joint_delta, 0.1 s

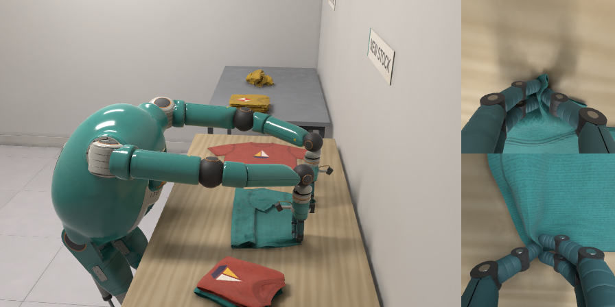R joints 109 20 -81 28 -86 83 108, 663 -65 16, -1 -1 -100, -23 97 -1, 0, tips 0 -6 142, 12 8 145, -12 7 145. L joints 102 42 -75 45 -90 84 -52, 669 227 18, 0 0 -100, 24 -97 0, 0, tips 0 12 146, 12 -5 147, -12 -4 146. Torso joints 409. Base. Camera 791 -1546 945, -22 89 -39, 97 24 1

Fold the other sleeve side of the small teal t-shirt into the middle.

R498502499504498496500500t500514493i500486494m500488495 L499501498503497498505500t500476487i500519490m500516491 B500500500
